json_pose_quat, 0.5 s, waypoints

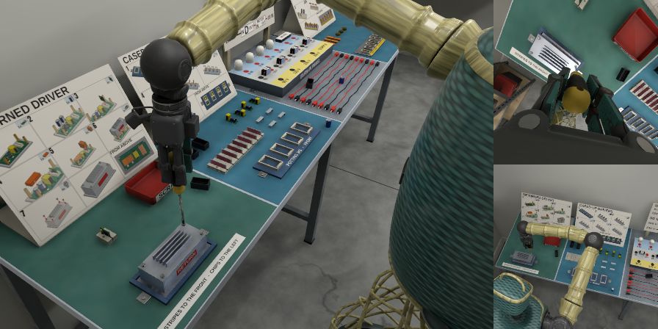R 614 174 215, 0 1 -100, 34 -94 -1, 31. Base. Camera 197 647 726, 37 -69 -62, -87 -49 3
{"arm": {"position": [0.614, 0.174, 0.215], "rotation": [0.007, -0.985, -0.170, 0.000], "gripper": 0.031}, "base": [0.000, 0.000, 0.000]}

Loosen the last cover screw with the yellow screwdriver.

{"arm": {"position": [0.614, 0.173, 0.222], "rotation": [0.003, -0.914, -0.406, 0.002], "gripper": 0.025}}
